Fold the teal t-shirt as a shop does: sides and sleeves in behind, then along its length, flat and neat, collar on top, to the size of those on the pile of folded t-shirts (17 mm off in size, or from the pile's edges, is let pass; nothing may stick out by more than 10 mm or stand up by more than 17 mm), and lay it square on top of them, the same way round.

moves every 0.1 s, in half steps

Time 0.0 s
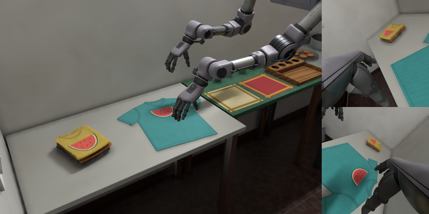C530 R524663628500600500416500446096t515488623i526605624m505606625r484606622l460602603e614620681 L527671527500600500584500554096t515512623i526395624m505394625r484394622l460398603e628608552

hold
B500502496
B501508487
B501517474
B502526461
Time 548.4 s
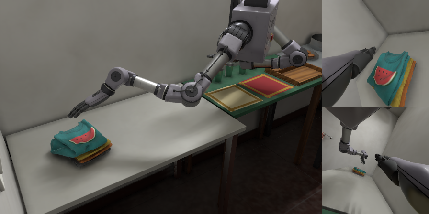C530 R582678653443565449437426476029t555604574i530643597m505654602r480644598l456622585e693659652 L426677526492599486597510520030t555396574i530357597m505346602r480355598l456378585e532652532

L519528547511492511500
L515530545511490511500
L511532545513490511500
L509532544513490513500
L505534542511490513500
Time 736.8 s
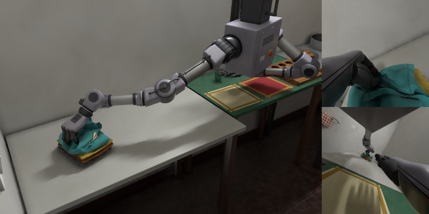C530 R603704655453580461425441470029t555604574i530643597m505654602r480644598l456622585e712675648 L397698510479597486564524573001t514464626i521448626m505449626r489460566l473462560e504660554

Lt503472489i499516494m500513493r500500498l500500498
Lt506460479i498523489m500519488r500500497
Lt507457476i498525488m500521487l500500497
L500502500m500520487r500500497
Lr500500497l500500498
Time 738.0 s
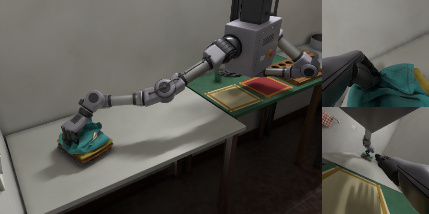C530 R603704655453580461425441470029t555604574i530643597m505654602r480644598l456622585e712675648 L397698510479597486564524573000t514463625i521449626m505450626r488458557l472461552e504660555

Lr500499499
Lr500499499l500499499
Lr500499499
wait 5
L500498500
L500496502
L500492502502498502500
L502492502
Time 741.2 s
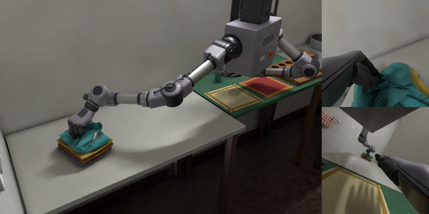C530 R603704655453580461425441470029t555604574i530643597m505654602r480644598l456622585e712675648 L403694516476596485556526578000t514463625i521449626m505450626r488457556l472460551e512657541

hold
hold
hold
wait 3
L498502500
L498504498
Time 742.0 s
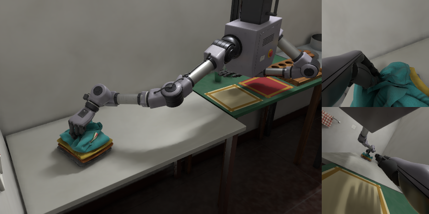C530 R603704655453580461425441470029t555604574i530643597m505654602r480644598l456622585e712675648 L403695516476596485556526579000t514463625i521449626m505450626r488457556l472460551e512657541

L498506498
L498506498
L496508496
L496508496
L496506496
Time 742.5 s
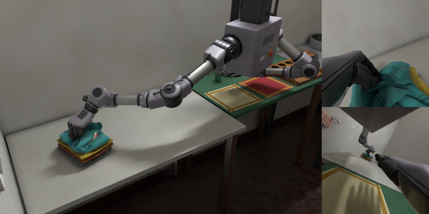C530 R603704655453580461425441470029t555604574i530643597m505654602r480644598l456622585e712675648 L402696515477596485556526579000t514463625i521449626m505450626r488457556l472460551e511659544

L498504498
L498504498
hold
hold
hold
L500498498
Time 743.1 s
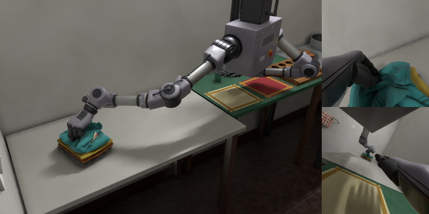C530 R603704655453580461425441470029t555604574i530643597m505654602r480644598l456622585e712675648 L402697515477596485556526579000t514463625i521449626m505450626r488457556l472460551e510660545

Lt506463481i498520491m500515490r500500501l500500501
L498498496t503484492i500502498m500500496r500501505l500501504
L496498496t501504498i501489499m500487499r500502506l501502506
L494498496t501510499i501485499m500484500r500501505l500501506
L494496496t501513501i501485499m500485501r500501505l500501504
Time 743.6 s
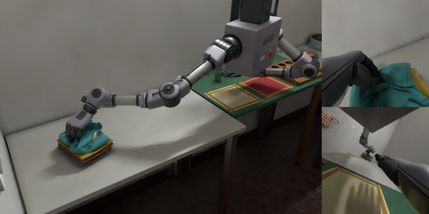C530 R603704655453580461425441470029t555604574i530643597m505654602r480644598l456622585e712675648 L401696514477596485556526579010t515465623i522440625m505440624r488459561l473462556e509660547

L496494496t500509501i501492500m500493501r500501505l500501503
L498494496t500503500i500498500m500499500
L498490496
L498488496t500499500m500501500
L498484496i500501500
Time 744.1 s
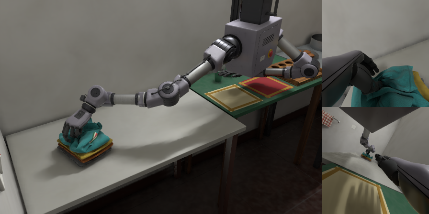C530 R603704655453580461425441470029t555604574i530643597m505654602r480644598l456622585e712675648 L400694513476596485556526579025t515473624i522433625m505433625r489460566l473463559e508660548

L498484496
L496482498
L496480496
L496480496
L498480496
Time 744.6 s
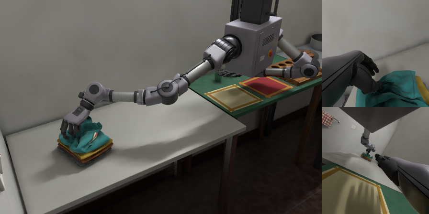C530 R603704655453580461425441470029t555604574i530643597m505654602r480644598l456622585e712675648 L399690512476596485556526579024t515472624i522434625m505433625r489460566l473463559e507658548

L496482496502500502500
L496482496
L496482496504500506500
L496482496505500508500
L494484496507500508500
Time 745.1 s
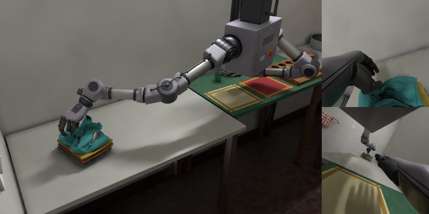C530 R603704655453580461425441470029t555604574i530643597m505654602r480644598l456622585e712675648 L398685511473596488555526579024t515472624i522434625m505433625r489460566l473463559e507655547

L494482496507500508500
L494482496507502508500
L494482496507502508500
L494482496507500508500
L492484497507500508500
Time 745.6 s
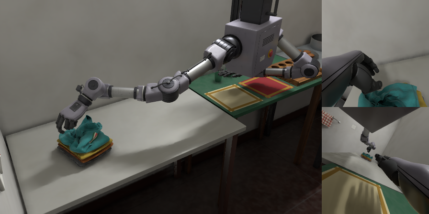C530 R603704655453580461425441470029t555604574i530643597m505654602r480644598l456622585e712675648 L396680510467594494554525580024t515472624i522434625m505433625r489460566l473463559e508652544

L492486497507500508500
L492486497507500508500
L492486497505500508500
L492488497505502508500
L492488497507502508500
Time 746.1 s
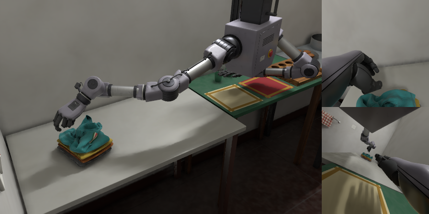C530 R603704655453580461425441470029t555604574i530643597m505654602r480644598l456622585e712675648 L394677510460592498553524581024t515472624i522434625m505433625r489460566l473463559e508650543

L492488497506500506500
L492490499506500506500
L492492501505500508500
L492492499505500508500
L492492497504500506500
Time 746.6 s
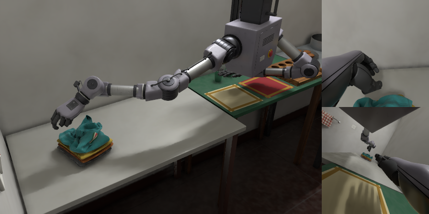C530 R603704655453580461425441470029t555604574i530643597m505654602r480644598l456622585e712675648 L392674509455589503552523582024t515472624i522434625m505433625r489460566l473463559e507649543

L492494499504500506500
L492496501504500506500
L494496500
L494498498502500504500
hold
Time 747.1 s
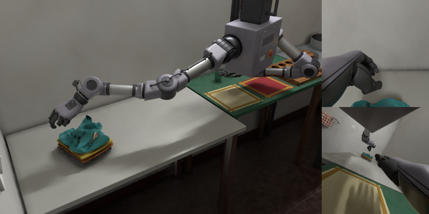C530 R603704655453580461425441470029t555604574i530643597m505654602r480644598l456622585e712675648 L390673509451587506551522583024t515472624i522434625m505433625r489460566l473463559e506649545

hold
L500498500
hold
hold
L502502502498500498500t500502500i500498500m500498500
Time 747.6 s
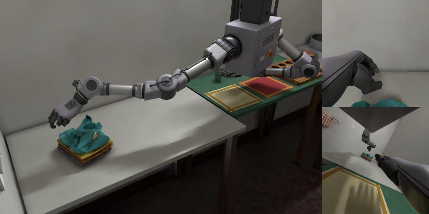C530 R603704655453580461425441470029t555604574i530643597m505654602r480644598l456622585e712675648 L389672509451587506551523583024t515472624i522434625m505433625r489460566l473463559e505650546

L502504504496500494500
L504504504493500492500
L504504506491500493500
L506504506489498491500
L507506508489498491500
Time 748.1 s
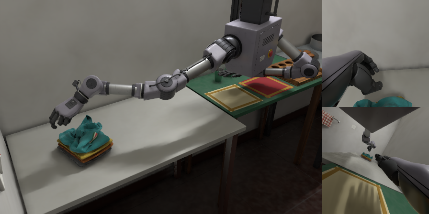C530 R603704655453580461425441470029t555604574i530643597m505654602r480644598l456622585e712675648 L391673510456590500552525582028t515474624i522432625m505431625r489460566l473463559e504651547

L505504508489498491500
L507504508489500489500
L507506508489500489500
L509506507487498489500
L509508507487498489500
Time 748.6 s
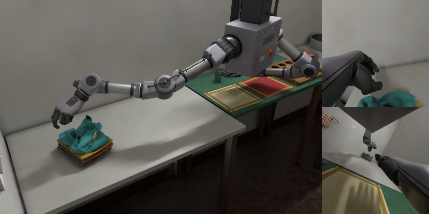C530 R603704655453580461425441470029t555604574i530643597m505654602r480644598l456622585e712675648 L393675511465593491553528580028t515474624i522432625m505431625r489460566l473463559e503653551

L509508509487498487500
L509506509487500487500
L509506509487500489500
L511508509489500489500
L513508509489500489500
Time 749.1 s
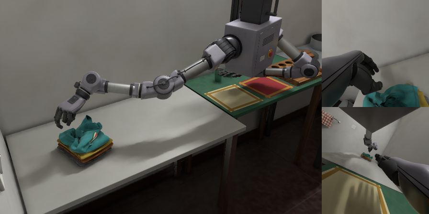C530 R603704655453580461425441470029t555604574i530643597m505654602r480644598l456622585e712675648 L396677513475595480556531577028t515474624i522432625m505431625r489460566l473463559e501655555

L513506509491500489500
L513508509491502489500
L511508509491502491500
L513508509491502491500
L513506509493500490500
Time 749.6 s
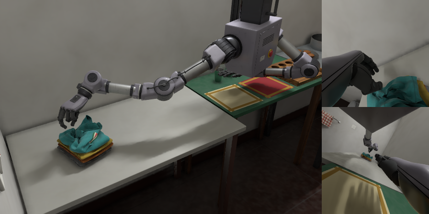C530 R603704655453580461425441470029t555604574i530643597m505654602r480644598l456622585e712675648 L399679516483595473560532574028t515474624i522432625m505431625r489460566l473463559e502657555

L513506509493500490500
L511506509493502490500
L512506507493502490500
L512506507493500490500
L512506507493500490500
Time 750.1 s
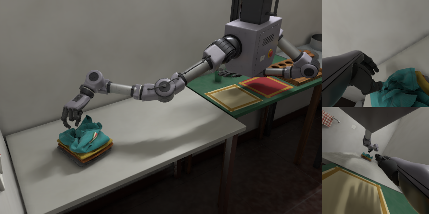C530 R603704655453580461425441470029t555604574i530643597m505654602r480644598l456622585e712675648 L403680517491594467563531571028t515474624i522432625m505431625r489460566l473463559e503659555

L509506509493500492500
L509506507494502494500
L509504507496502494500
L508504505496500494500
hold
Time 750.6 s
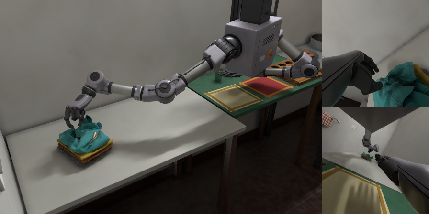C530 R603704655453580461425441470029t555604574i530643597m505654602r480644598l456622585e712675648 L405681519496592462565531569028t515474624i522432625m505431625r489460566l473463559e504661555

L502502502
hold
hold
L502502502502502498500t500499500m500501500
L504504504t500497500
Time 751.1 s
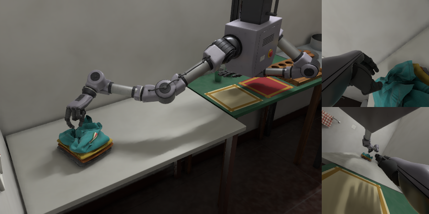C530 R603704655453580461425441470029t555604574i530643597m505654602r480644598l456622585e712675648 L406682519497592462566530569028t515474624i522432625m505432625r489460566l473463559e504661555

L508508501504502500500t500491499i500503500m500504499r500500498l500500499
L510510501504502500500t500501500i500499500m500500501r500501500l500500501
L510508501506504498500t500503500i500500501m500500501r500500501l500500501
L508510503506504498500r500500501
L506510502506502498500i500501500
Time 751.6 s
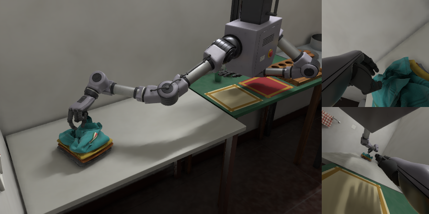C530 R603704655453580461425441470029t555604574i530643597m505654602r480644598l456622585e712675648 L408684520497594465568527568026t515473624i522432626m505433626r489460566l473463560e507659548

L504512502506502498500m500500499l500500499
L502510500
L502510500502502500500
L500512500502502500500
L500512500
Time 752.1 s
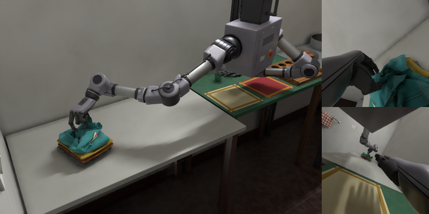C530 R603704655453580461425441470029t555604574i530643597m505654602r480644598l456622585e712675648 L408687521498595468569524568026t515474624i522433625m505433625r489460566l473463559e509659546

L500512500
L500510500
L500510500
L500508500
hold
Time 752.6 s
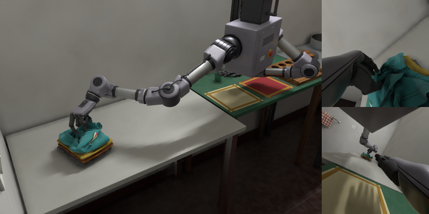C530 R603704655453580461425441470029t555604574i530643597m505654602r480644598l456622585e712675648 L408690521498595469569524568026t515474624i522433625m505433625r489460566l473463559e509660547

L500502500
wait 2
Li500501500m500501500
L500502500t500496500i500504500m500504500
Li500504500
L500504500i500505500m500504500
Lt500497500i500505500m500504500
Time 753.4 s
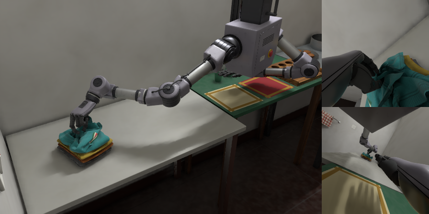C530 R603704655453580461425441470029t555604574i530643597m505654602r480644598l456622585e712675648 L408690521498595469569524568018t515470624i522437625m505437625r489460566l473463559e509660547

L500504500i500505500m500504500
Lt500497500i500505500m500504500
L502502502t500497500i500505500m500504500
Lt500497500i500505500m500504500
Lt500497500i499505500m500504500
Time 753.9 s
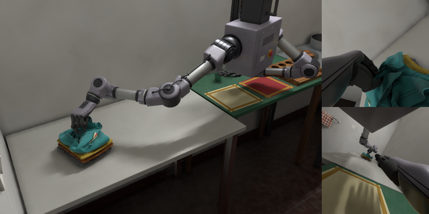C530 R603704655453580461425441470029t555604574i530643597m505654602r480644598l456622585e712675648 L409691521498595469569524568007t515466624i521445625m505443625r489460566l473463559e509660546

L500500500t500497500i499505500m500504500
Lt500497500i499506499m500505500
Lt500496500i499506498m500505500
Li500504499m500505500
Lt500495500m500505500
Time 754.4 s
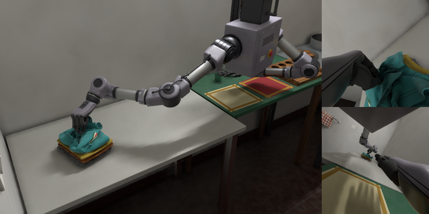C530 R603704655453580461425441470029t555604574i530643597m505654602r480644598l456622585e712675648 L409691521498595469569524568000t515464625i521450625m505449626r489460566l473463559e509660546

Lt500494500
hold
Lt501482493i499510496m500509495r500500499l500500499
Lt504467485i499518492m500516490r500500497l500500498
Lt506457476i498525488m500521486l500500497
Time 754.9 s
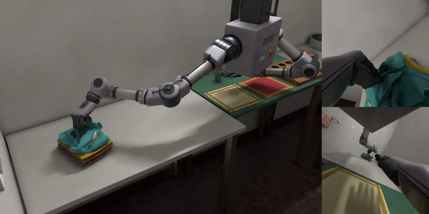C530 R603704655453580461425441470029t555604574i530643597m505654602r480644598l456622585e712675648 L409691521498595469569524568000t515463625i521450626m505453626r489460564l473463558e509660546

Lr500500497
Lr500500497l500500498
Ll500500498
Lr500500497l500500498
Ll500499498
Lr500499497l500499498
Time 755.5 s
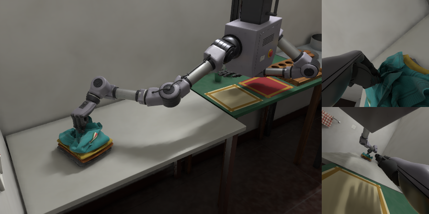C530 R603704655453580461425441470029t555604574i530643597m505654602r480644598l456622585e712675648 L409691521498595469569524568000t516463625i521450625m505457623r489460560l473462554e509660546

L498496500500502500500r500499497l500499498
L496492498500504502500l500499498
L496490496500504502500r500499498
L496490496502504502500m500514490l500499499
L494492496502506502500r500498499l500499499
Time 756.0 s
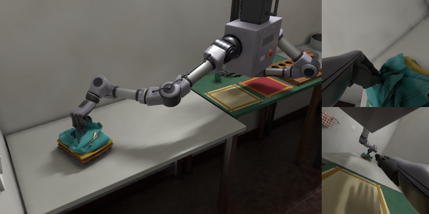C530 R603704655453580461425441470029t555604574i530643597m505654602r480644598l456622585e712675648 L408689520496595469571525566000t516463625i521450625m505457623r488458556l472461551e510658545

L492492497500506504500
L492494495500506504500
L492496495502506504500
L492498495502506502500
L490500495500508502500
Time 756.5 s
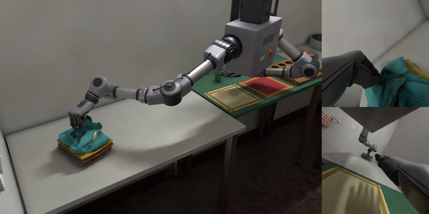C530 R603704655453580461425441470029t555604574i530643597m505654602r480644598l456622585e712675648 L406688519492595471574526563000t516463625i521450625m505457623r488457556l472460551e510656542

L488502495500508504500
L488502493500506504500
L488502493500506504500
L486502495500508504500
L486502493500508502500
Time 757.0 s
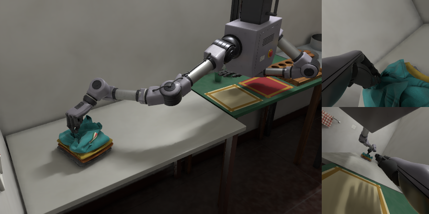C530 R603704655453580461425441470029t555604574i530643597m505654602r480644598l456622585e712675648 L402688518487595471577528558000t516463625i521450625m505457623r488457556l472460551e510656543

L486502495500508502500
L488504495500506504500
L488504495500506504500
L490504495500506504500
L488504495502508506500
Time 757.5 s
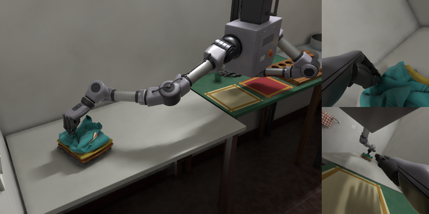C530 R603704655453580461425441470029t555604574i530643597m505654602r480644598l456622585e712675648 L399689516483595473579530553000t516463625i521450625m505457623r488457556l472460551e509657545

L489506493502508506500
L492506495500506504500
L490506497500506504500
L490506497502506504500
L492506495502506504500
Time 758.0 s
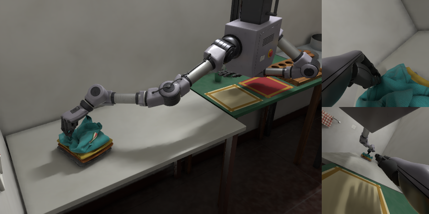C530 R603704655453580461425441470029t555604574i530643597m505654602r480644598l456622585e712675648 L396691515478594476581532549000t516463625i521450625m505457623r488457556l472460551e509657545

L492506495500506504500
L494506496500504504500
L494506498500504504500
L494506498500504502500
L494504498
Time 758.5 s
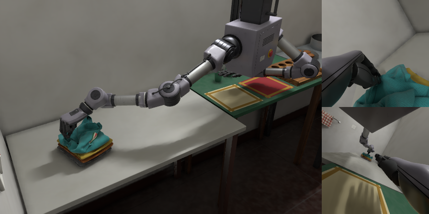C530 R603704655453580461425441470029t555604574i530643597m505654602r480644598l456622585e712675648 L394692514474594477582534545000t516463625i521450625m505458623r488457556l472460551e509658546

hold
hold
hold
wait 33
L500502500
L500506500
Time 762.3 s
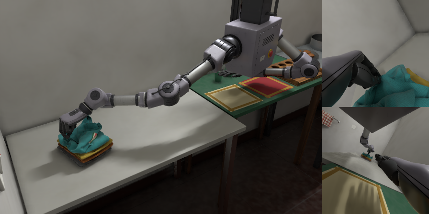C530 R603704655453580461425441470029t555604574i530643597m505654602r480644598l456622585e712675648 L394693514474594477582534545000t516463625i521450625m505458623r488457556l472460551e508659547

L500508498
L500508498
L500508500
L500508500
hold
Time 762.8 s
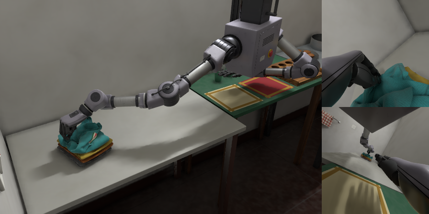C530 R603704655453580461425441470029t555604574i530643597m505654602r480644598l456622585e712675648 L394695514474594477582534545000t516463625i521450625m505458623r488457556l472460551e508660548

hold
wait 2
Lt504464481i499518491m500509493r500501501l500500501
Lt501485493i500500499m500493499r500501505l500501504
Lt499507499i501486500m500479502r500503509l501502506
Lt499513500i501487499m500476503r500501507l500501505
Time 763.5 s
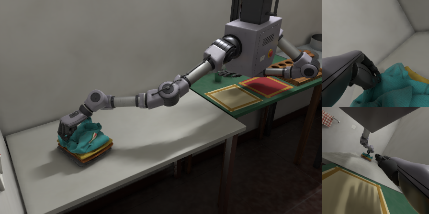C530 R603704655453580461425441470029t555604574i530643597m505654602r480644598l456622585e712675648 L394695514474594477582534545003t516462623i521443626m505445623r489459562l473462555e508660548

Lt498518501i502483499m500477503r500501505l500501505
Lt499510501i501491500m500490501r500500503
Lt500503500m500498500r500501502
Lm500502500
Li500501500
L498498500
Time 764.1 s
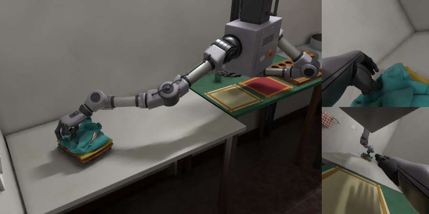C530 R603704655453580461425441470029t555604574i530643597m505654602r480644598l456622585e712675648 L394695514474594477582534545029t515475624i522431625m505431625r489460566l473462559e508660548

L498496498
L498496498
L498494498
L500492500
L500490500
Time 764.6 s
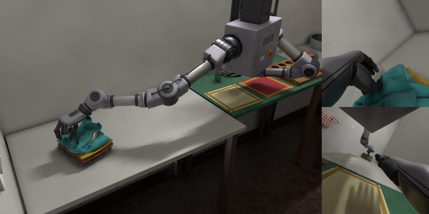C530 R603704655453580461425441470029t555604574i530643597m505654602r480644598l456622585e712675648 L393693514474594477583534545029t515475624i522432625m505431625r489460566l473462559e507659548

L500488500498498498500
L498486500498498496500
L498488502496498496500
L500486502496496496500
L500486502496496494500
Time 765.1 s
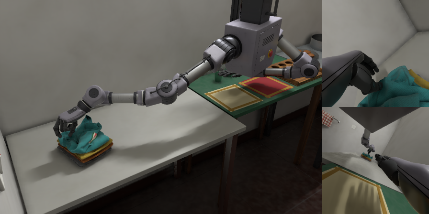C530 R603704655453580461425441470029t555604574i530643597m505654602r480644598l456622585e712675648 L393690514477594474582533546029t515475624i522432625m505431625r489460566l473462559e506659550

L500486502494496494500
L498486502494496494500
L500486502494494494500
L500488502494494494500
L500490502494496494500
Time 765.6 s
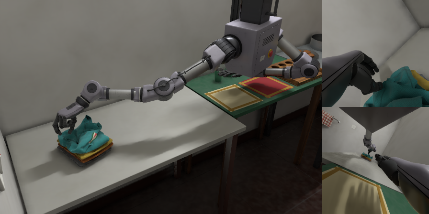C530 R603704655453580461425441470029t555604574i530643597m505654602r480644598l456622585e712675648 L393686514483593468582531548029t515475624i522432625m505431625r489460566l473462559e502658556

L500488504494496494500
L502490504493498492500
L504490506493498492500
L506490506491498493500
L509490507491498493500
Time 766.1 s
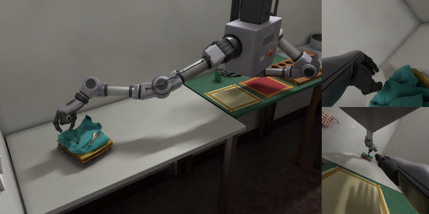C530 R603704655453580461425441470029t555604574i530643597m505654602r480644598l456622585e712675648 L395684515490592462583529548029t515475624i522432625m505431625r489460566l473462559e500657560

L511492509493498492500
L511490511493498492500
L513492511491498493500
L515492513491498491500
L517494515493498490500
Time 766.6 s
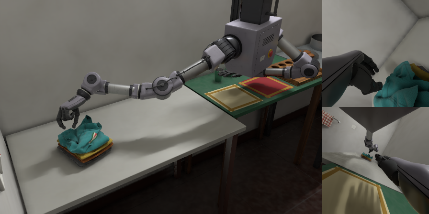C530 R603704655453580461425441470029t555604574i530643597m505654602r480644598l456622585e712675648 L398681518497590456584526547029t515475624i522432625m505431625r489460566l473462559e500658559

L517492515493498492500
L513494511496500494500
L506498504498500496500
hold
hold
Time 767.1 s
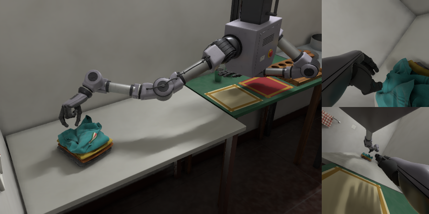C530 R603704655453580461425441470029t555604574i530643597m505654602r480644598l456622585e712675648 L400680519500588453585525547029t515475624i522432625m505431625r489460566l473462559e501659559

L507496508498498496500
L515496513494498494500
L519496517491498493500
L519498515491498491500
L517496515493498490500
